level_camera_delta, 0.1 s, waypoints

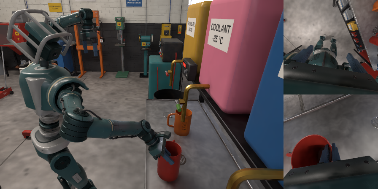R 138 602 582, 65 75 -15, -21 -2 -98, 9. L -308 202 1039, 0 100 0, 69 0 -73, 110. Camera 744, 0 42 91, 100 0 0

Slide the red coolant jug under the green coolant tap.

R525497529501491500491 L500500500
